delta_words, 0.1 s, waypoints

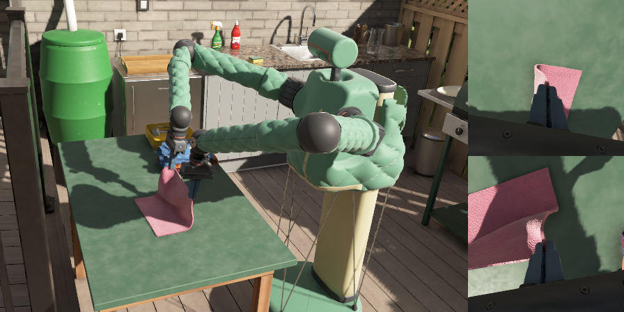R -191 899 1732, -15 99 -6, -41 0 91, 3. L -92 899 1515, -14 99 -6, -90 -16 -40, 2. Base. Camera 1856, 3 44 90, 100 -7 0

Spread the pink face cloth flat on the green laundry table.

R right 25 down 23 away 11 tipaway 1 tipright 2 close 1 L right 25 down 22 away 11 tipright 1 close 2 B500500500
